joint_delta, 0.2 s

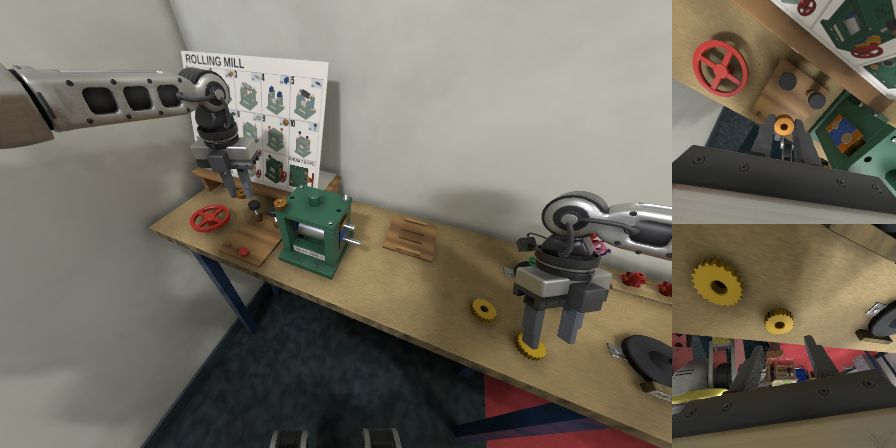R joints 91 77 -110 116 -82 99 33, 255 -357 897, -50 -5 -86, 11 -99 0, 55. L joints 104 32 -111 70 -74 82 31, 552 215 982, 0 0 -100, -7 -100 0, 25. Torso joints 415. Base. Camera 122 -1 1292, 72 -1 -70, -1 -100 0

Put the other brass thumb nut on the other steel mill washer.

R501501501500501501500500 L549456497501540527773490 B500500500
